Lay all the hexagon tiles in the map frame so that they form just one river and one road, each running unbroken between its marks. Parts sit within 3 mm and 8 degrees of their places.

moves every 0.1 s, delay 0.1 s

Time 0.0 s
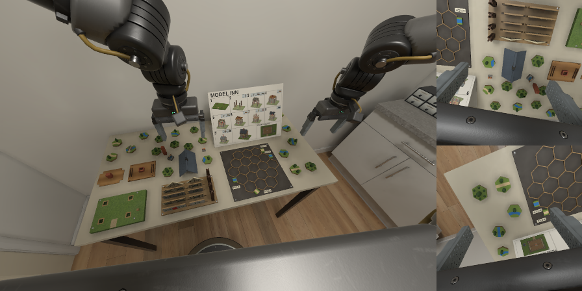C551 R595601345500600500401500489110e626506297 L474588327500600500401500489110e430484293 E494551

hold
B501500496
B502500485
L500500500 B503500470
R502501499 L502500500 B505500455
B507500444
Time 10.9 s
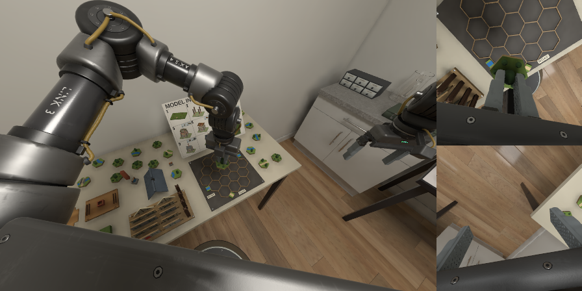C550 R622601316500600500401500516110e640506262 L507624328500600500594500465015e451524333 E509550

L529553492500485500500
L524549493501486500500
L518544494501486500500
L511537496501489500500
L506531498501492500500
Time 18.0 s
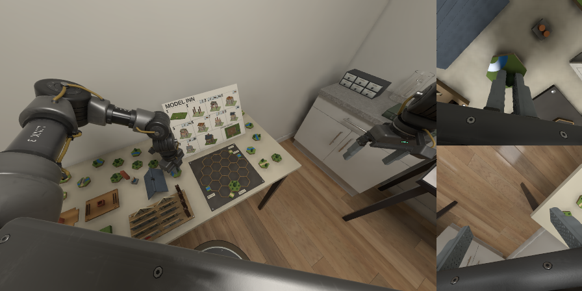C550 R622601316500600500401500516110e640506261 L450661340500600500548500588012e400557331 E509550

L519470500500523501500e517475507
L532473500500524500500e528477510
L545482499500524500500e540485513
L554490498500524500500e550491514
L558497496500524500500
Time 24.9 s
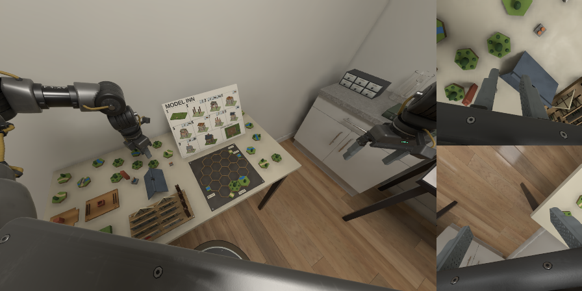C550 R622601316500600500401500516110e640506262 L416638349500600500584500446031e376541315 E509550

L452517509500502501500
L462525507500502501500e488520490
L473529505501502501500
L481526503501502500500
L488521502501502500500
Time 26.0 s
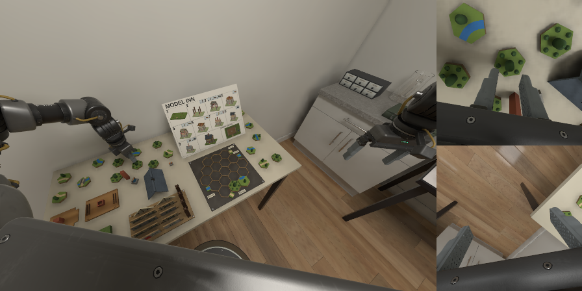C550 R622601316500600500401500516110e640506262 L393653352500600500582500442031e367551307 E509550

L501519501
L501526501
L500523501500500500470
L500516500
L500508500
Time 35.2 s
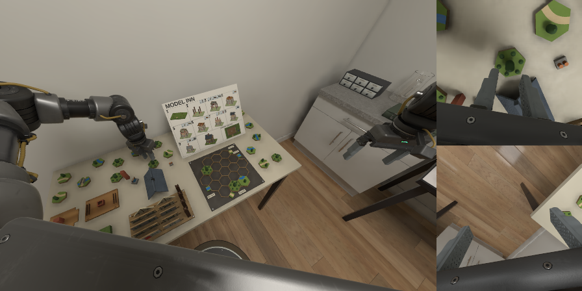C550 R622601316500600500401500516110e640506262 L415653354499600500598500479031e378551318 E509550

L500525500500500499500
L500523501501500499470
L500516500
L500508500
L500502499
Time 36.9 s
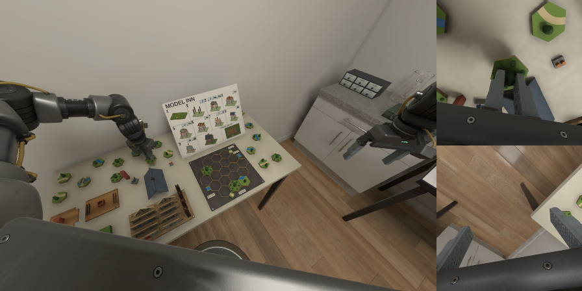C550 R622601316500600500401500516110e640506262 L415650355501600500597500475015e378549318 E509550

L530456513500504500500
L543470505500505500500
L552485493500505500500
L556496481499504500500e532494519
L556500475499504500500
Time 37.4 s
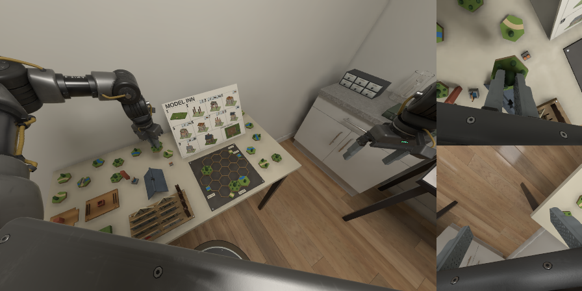C550 R622601316500600500401500516110e640506262 L430633358500600501595500468015e386540323 E509550

L556500475500504500500
L558500479500504500500
L560500488500504499500
L561500497500504500500
L560501508500504500500e556499516
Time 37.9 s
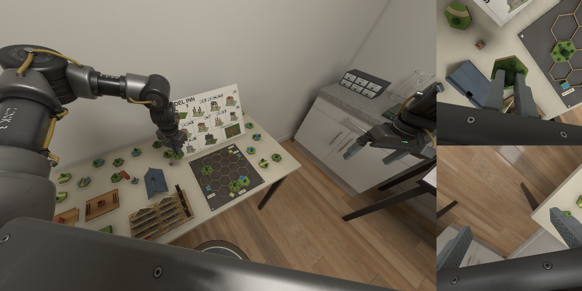C550 R622601316500600500401500516110e640506262 L458633348500600500593500462015e405539332 E509550

L557504516500504500500
L549515520500505499500
L541528520500505499500
L526537515500504500500
L514540510501504500500
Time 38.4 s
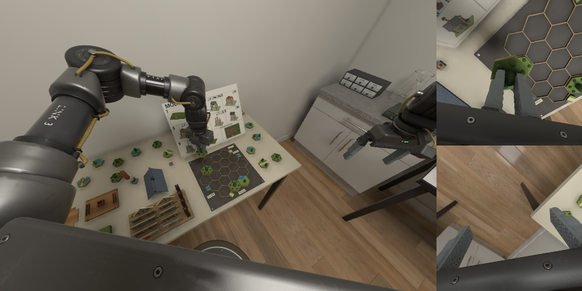C550 R622601316500600500401500516110e640506262 L483638354500600499589500455015e430543338 E509550

L505537505
L501531502
L499524500
L499517499
L500509500
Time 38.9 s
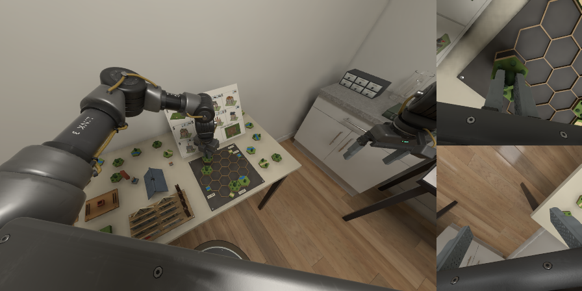C550 R622601316500600500401500516110e640506262 L488654357500600500588500452015e438555339 E509550

hold
hold
hold
L499503499
L499506500
L499509500
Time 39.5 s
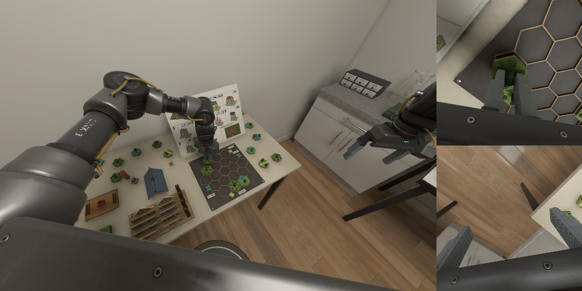C550 R622601316500600500401500516110e640506262 L488656357500600500588500452015e438557339 E509550

L499509500
L500509499
L500507499
L500505500
hold
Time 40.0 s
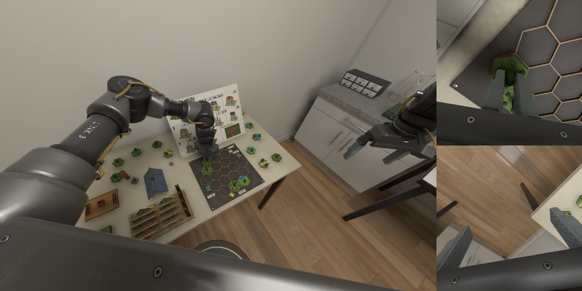C550 R622601316500600500401500516110e640506261 L487661357500600500588500452015e439560338 E509550

hold
hold
L500501500500500500510
L500501500500500500509
hold
hold
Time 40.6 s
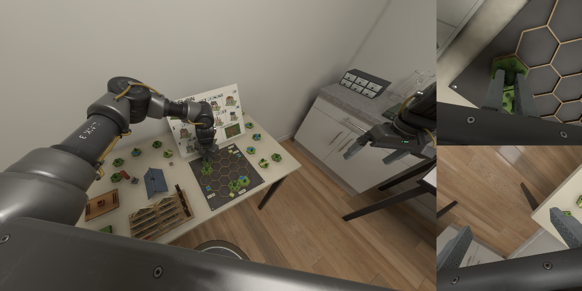C550 R622601316500600500401500516110e640506262 L487661357500600500588500452023e438560339 E509550

hold
hold
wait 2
L499492500
L498483500
L493474499500502500500
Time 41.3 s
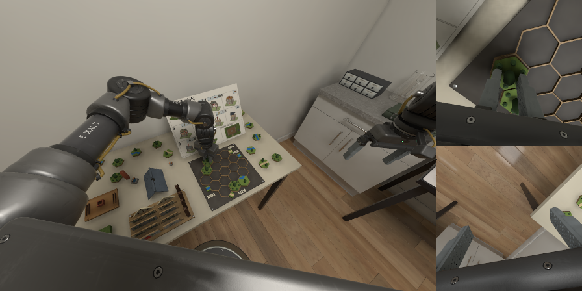C550 R622601316500600500401500516110e640506261 L487660357500600500588500452024e438560338 E509550

L486472497500503500507e483476501
L472471497500504500500e470473499
L460473496499504500500
L448477495499505500500
L443480494499505500500
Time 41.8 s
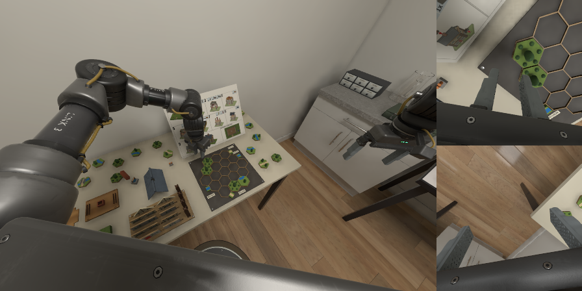C550 R622601316500600500401500516110e640507262 L475647356500600500585500447031e427549338 E509550

L440482495500505500500
L439484496500504500500
L438487498500504500500
L437490499499505501500e451489477
L437494500499505501500e456491476
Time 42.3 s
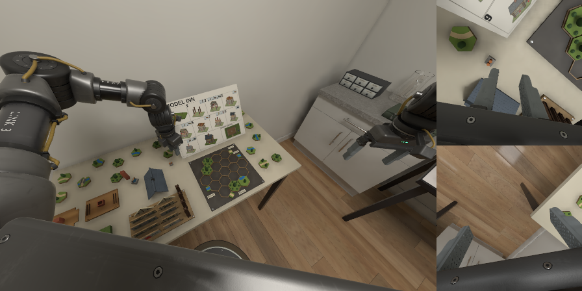C550 R622601316500600500401500516110e640507262 L447639354501600501581500441031e400542331 E509550

L438496502500505500500
L437498503500504500500
L437501504500504500500
L438504506500505500500
L438507507500505501500
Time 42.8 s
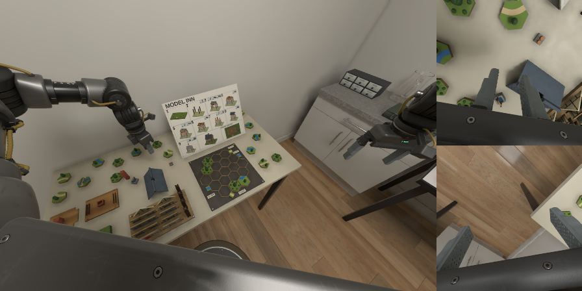C550 R622601316500600500401500516110e640506262 L417638355501600500576500435031e380540318 E509550

L439510507500505501500e475513479
L439513506500504501500e480513482
L441515504500504500500e482515483
L444516503500505500500e484515485
L449516500500505500500
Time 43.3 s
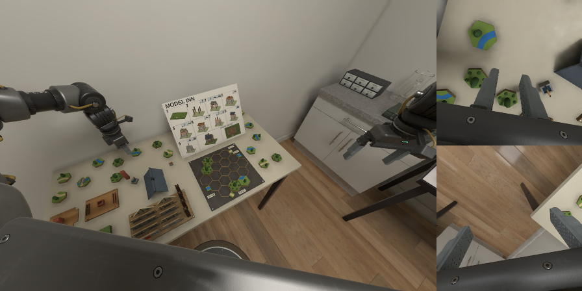C550 R622601316500600500401500516110e640506261 L388643358500600500571499429031e368546308 E509550

R500500500 L455516498500505501500
L463514497501505501500
L471512496501504500500
L480511496500504500500
L488509497e498510497
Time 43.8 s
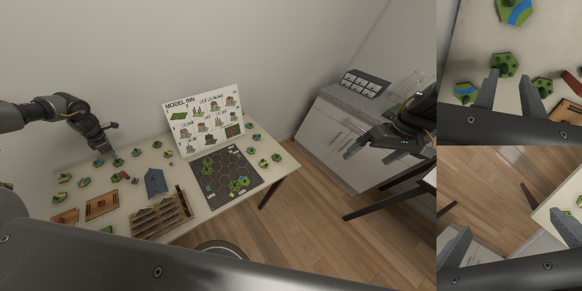C550 R622601316500600500401500516110e640506262 L369651357500600500565500424031e364551303 E509550

L495505499
hold
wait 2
L500500500
L500502500
L500510500
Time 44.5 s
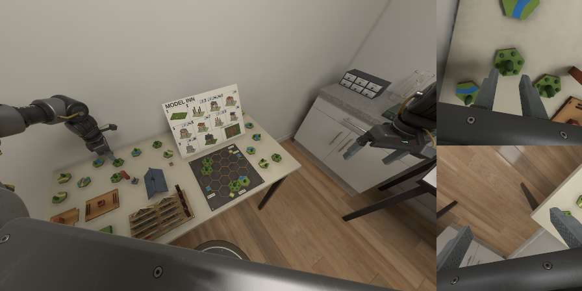C550 R622601316500600500401500516110e640506262 L367653356500600500563500423031e363554303 E509550

L500519500
L500524500501501500500
L500523500501501500470
L500516500
hold
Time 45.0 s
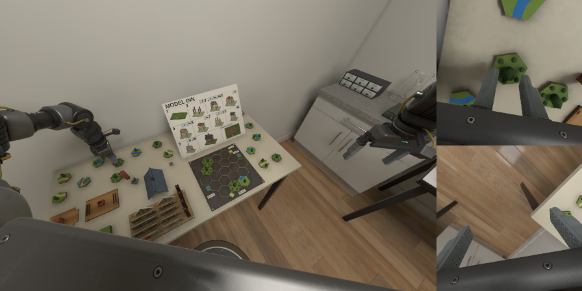C550 R622601316500600500401500516110e640506262 L366661356500600500563500422031e365558304 E509550

L501502500
hold
L500500500
hold
hold
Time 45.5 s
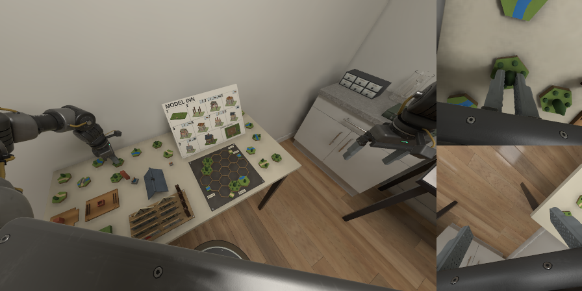C550 R622601316500600500401500516110e640506262 L367663356500600500563500422015e365559305 E509550

hold
hold
L500492500
L500483500500499500500
L503473501500497500500
L508467502499495500500
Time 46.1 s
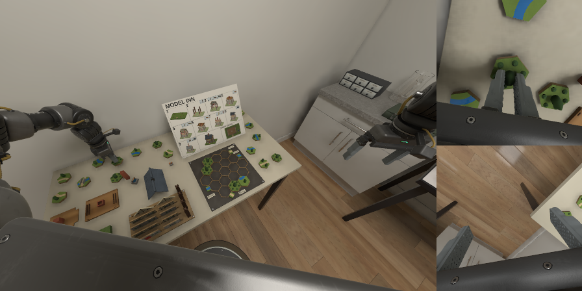C550 R622601316500600500401500516110e640506261 L367659356500600501563500423015e365557304 E509550

L518463506499495500500
L529462509500495500500
L542467510500495500500
L552472507500494500500
L558478502499494500500e515487516
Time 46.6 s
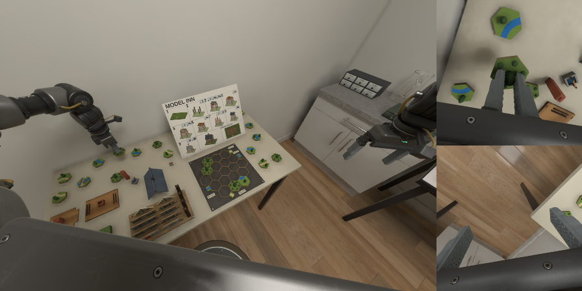C550 R622601316500600500401500516110e640506262 L379642360500600501570500429015e365550304 E509550

L560483496499495500500
L561486491499495500500
L561488486500494500500e516487515
L560490484500494500500e521486518
L560492482500495499500e522489518
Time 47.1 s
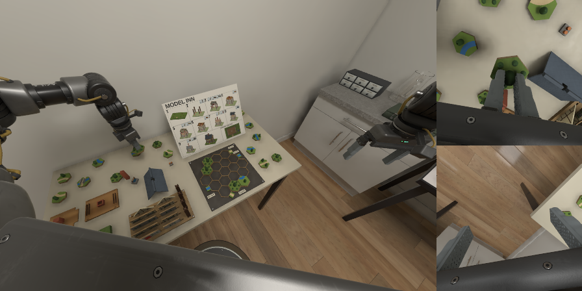C550 R622601316500600500401500516110e640506262 L408635357499600501577501436015e372545312 E509550

L560495482499495499500e524496520
L561497482499494499500e531493523
L562500482499494500500e538488526
L561502483500495500500e543491526
L561503484500495500500
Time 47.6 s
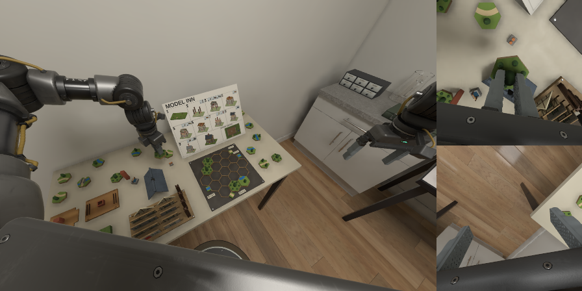C550 R622601316500600500401500516110e640506262 L437633348500600500582500443015e386540322 E509550

L561505485500494499500
L561508486500494499500
L561511488500495500500
L562513489500495500500
L560515490500494500500e558511515
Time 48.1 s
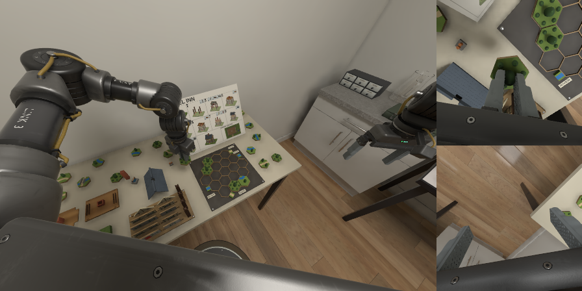C550 R622601316500600500401500516110e640506262 L467636341499600500587501450015e410542334 E509550

L558517490500494499500
L555520491500495499500
L548522492500495500500
L539523494501495500500
L526525496501496500500
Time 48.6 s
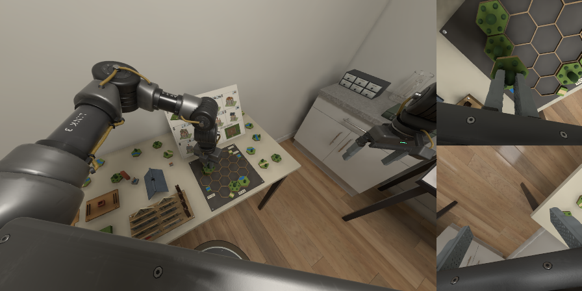C550 R622602316500600500401500516110e640507262 L493647337499600499591500459015e436550339 E509550

L514526498500497499500
L505522499500498499500
L501517500
L500509500
hold
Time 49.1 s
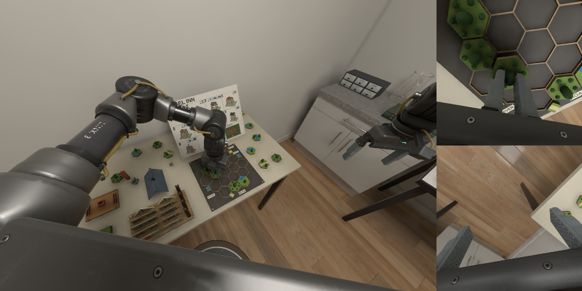C550 R622601316500600500401500516110e640507262 L498657336500600500593500462015e445559338 E509550

hold
hold
hold
L499503499
L499507499
L500509499
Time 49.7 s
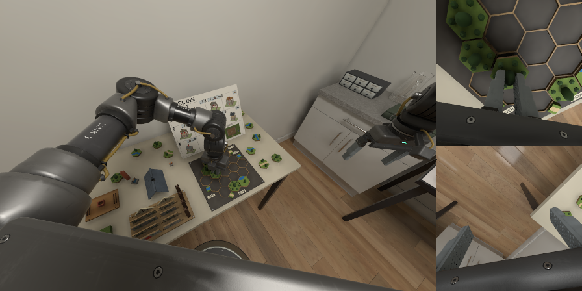C550 R622601316500600500401500516110e640507262 L498658336500600500593500462015e444561338 E509550

L500509500
L500508500
L500507500
L500504500
hold
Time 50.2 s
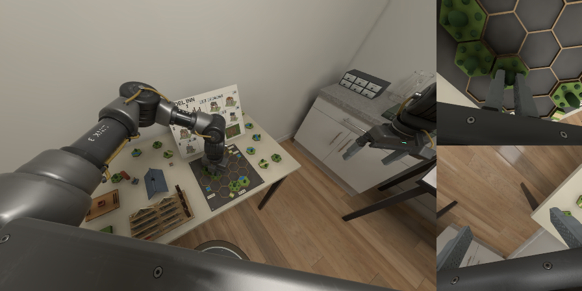C550 R622602316500600500401500516110e640507262 L498662336500600500593500462015e445563338 E509550

hold
L500501500500500500510
L500501500500500500509
hold
hold
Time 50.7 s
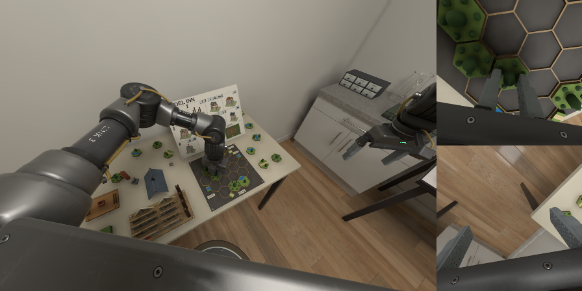C550 R622602316500600500401500516110e640507262 L498662336500600500593500462024e445564338 E509550

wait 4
L499492500
L498483500
L493474499500498500500e493479503
L485471498500496500508
L470471498500495500500
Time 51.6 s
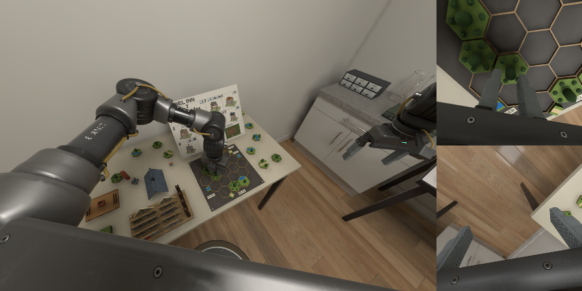C550 R622601316500600500401500516110e640507262 L497656336500600500593500463024e444559338 E509550

L458473499500494500500
L447478498500494500500
L441481497499494501500
L439483496499494501500
L438485496499494500500e438484484
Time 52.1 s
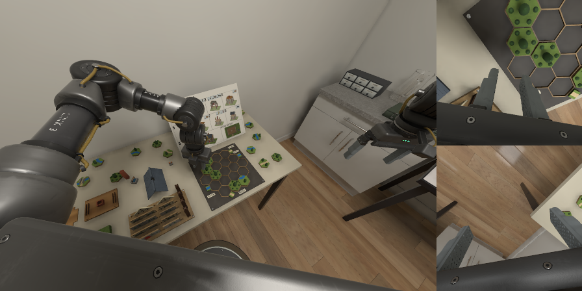C550 R622600316500600500401500516110e640506261 L477643335500600501596500472032e422549337 E509550

L437488496500494500500e437488479
L437490497500495500500e440490475
L436494496500495501500
L437493497500494500500
L436497496500494500500
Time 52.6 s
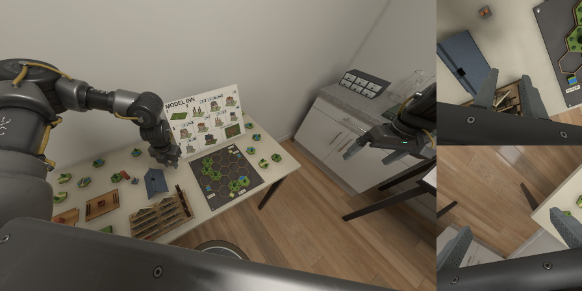C550 R622601316500600500401500516110e640507262 L447639334500600500598500481032e393545327 E509550

L437499497500494500500
L436500496499494501500
L436500497499494501500
L436500497500494501500
L436500497500494500500
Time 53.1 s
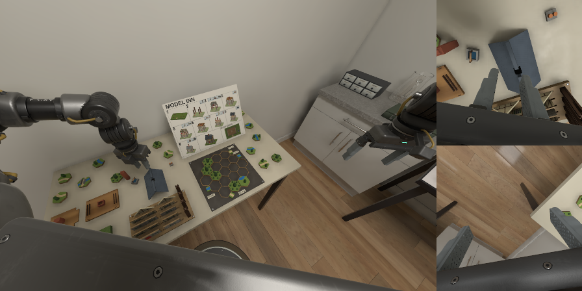C550 R622601316500600500401500516110e640507262 L417638332500600500600500491032e367546307 E509550

L436501496500494500500
L436503496500494500500
L437505497501494501500
L437508497500494501500
L437510497500494501500
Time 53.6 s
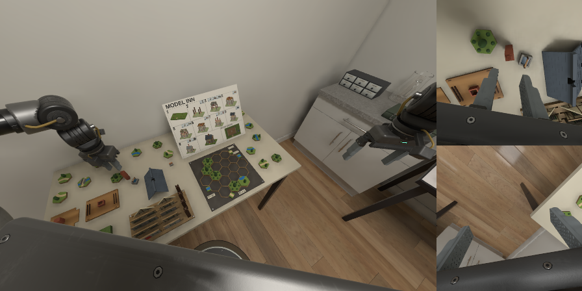C550 R622601316500600500401500516110e640507262 L386639331501600500600499501032e352550285 E509550

L438513497500494500500
L439514497500494500500
L442516497501494501500
L448516497501494501500
L455515498500494501500
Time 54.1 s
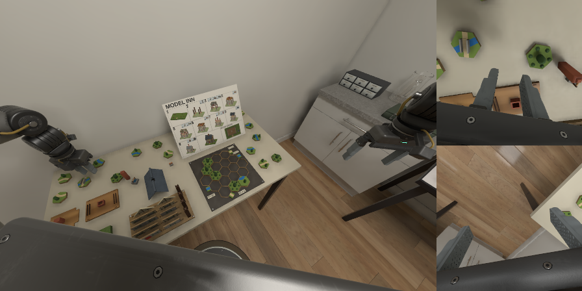C550 R622601316500600500401500516110e640507262 L357645329501600500599499511032e348554274 E509550

L463513499500494501500
L470512499500495501500
L479510500501496501500
L487509500501497501500
L494505500
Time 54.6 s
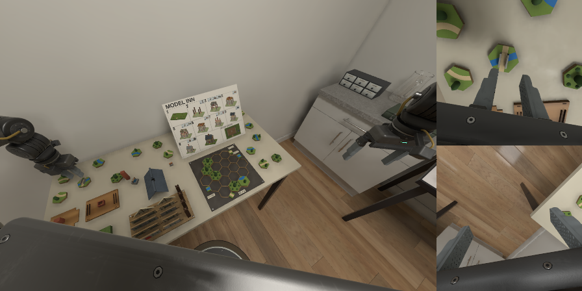C550 R622601316500600500401500516110e640507262 L339652328500600500598500519032e348555274 E509550

L498502500500499500500
hold
hold
hold
L499512500
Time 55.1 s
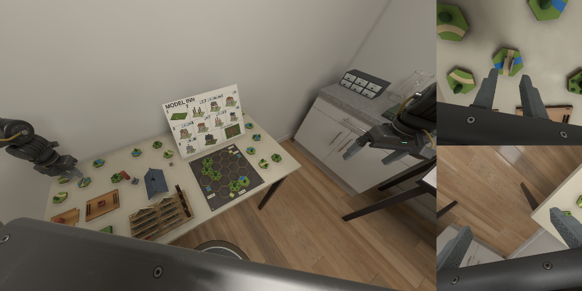C550 R622601316500600500401500516110e640507262 L338653328500600500598500521032e348556275 E509550

L498523500500499500500
L498529500
L499527501500500500469
L500519500
L501510500
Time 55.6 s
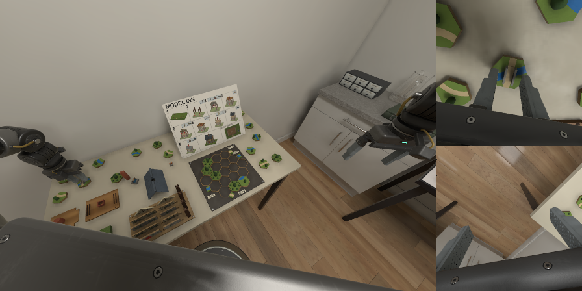C551 R622601316500600500401500516110e640507262 L337665328500600499598500522023e350559280 E509550

hold
hold
hold
hold
hold
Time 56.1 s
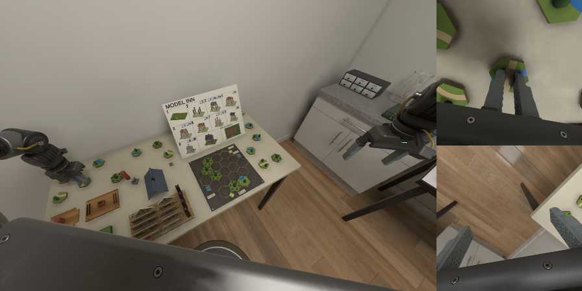C550 R622601316500600500401500516110e640507262 L337665328500600500598500522015e350559280 E509550

hold
L499492500
L500483500
L503473500500501500500
L509467500500502500500
L519462502500502500500
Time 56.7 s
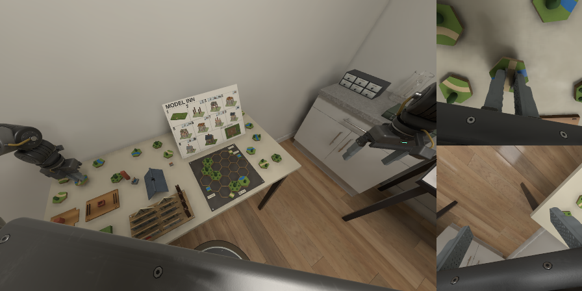C550 R622601316500600500401500516110e640507262 L338658328500600500598500521015e349557277 E509550

L531461503500502500500
L544466504499502500500
L553473504499502500500
L559479505499502499500
L562483504500502499500
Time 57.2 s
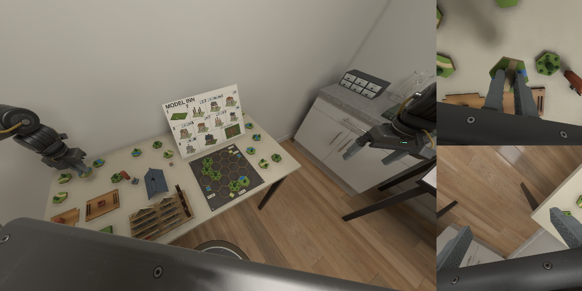C550 R622601316500600500401500516110e640507262 L356642330499600500598501518015e348554273 E509550

Re499500500 L563486504500503499500e508492522
L564488504
L564490504499502500500
L565493502499502500500e518490537
L566496502499503499500e524487542
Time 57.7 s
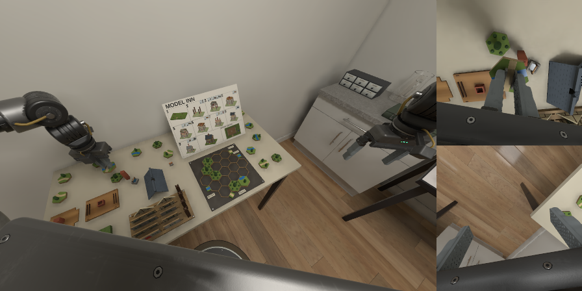C550 R622601316500600500401500516110e640506262 L386636332499600500599501514015e352550283 E509550

L564497502e526487542
L565498501500502499500e532491545
L565500501500502499500e538487547
L564501500500502500500e542486547
L564499501500502500500e547487546
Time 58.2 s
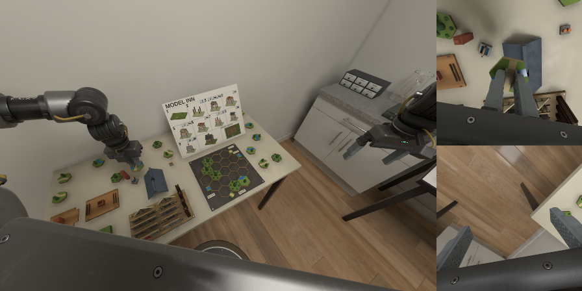C550 R622601316500600500401500516110e640506262 L417635333500600500599500511015e365545304 E509550

L563500500500502500500e550493543
L563499500500503499500e552495539
L563500499e556497536
L563502499500502499500
L564503499500502500500
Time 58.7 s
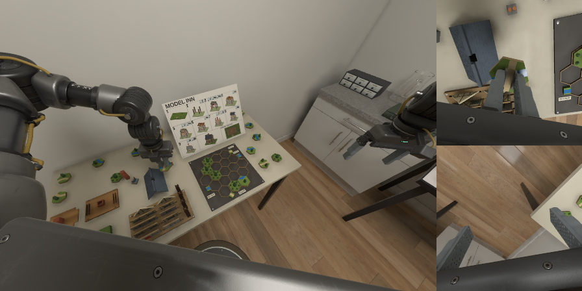C550 R622601316500600500401500516110e640506262 L447634332500600500600500507015e389540325 E509550

L564505498500503500500
L563508498
L563510497500502499500e564508516
L562513497500502499500e563509512
L561515496500503500500
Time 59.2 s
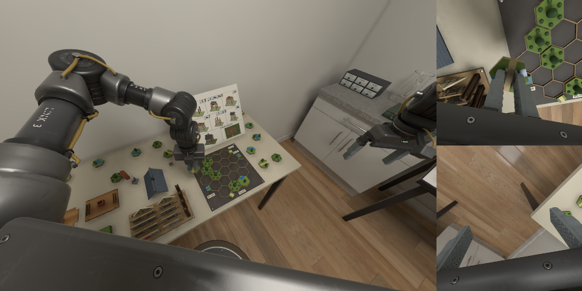C550 R622601316500600500401500516110e640506262 L477638332500600500600500503015e420543337 E509550

L559518496
L557519496500502500500
L549522497501502499500
L540524497501502499500
L526526498501502499500
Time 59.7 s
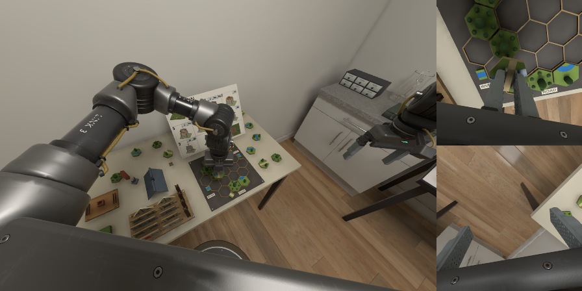C550 R622601316500600500401500516110e639506262 L504647330499600500600501500015e448551338 E509550

L514526499
L505522500
L501516500
L500509500
hold
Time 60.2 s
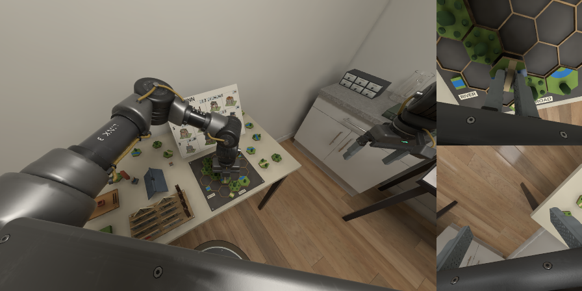C550 R622601316500600500401500516110e640506262 L509658330500600500600500498015e456560337 E509550

hold
hold
L499503500500501500500
L499506500
L500509499
L500509499
